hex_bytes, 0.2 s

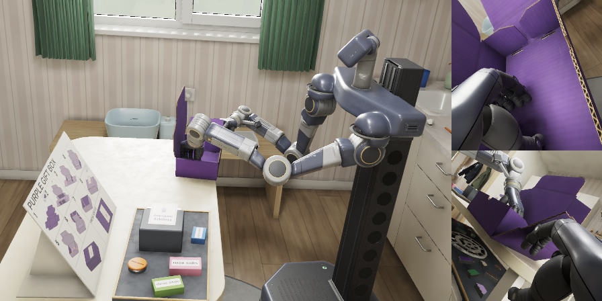R 39 900 1987, -38 64 -67, -32 -77 -55, 56, tips 15 11 124, 24 83 126, 6 82 125, -9 40 66, -21 39 60. L -50 889 1737, -1 100 0, 21 1 -98, 49, tips 15 -14 124, 21 -78 125, 4 -79 125, -13 -80 122, -27 -82 109. Base. Camera 1747, 3 43 90, 100 -7 0

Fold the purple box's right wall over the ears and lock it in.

80289C6FE7647B285669780080080080080080080080080080080080080080080080C8038638008008007A7800800800800800800800800800800800800800800800800800800
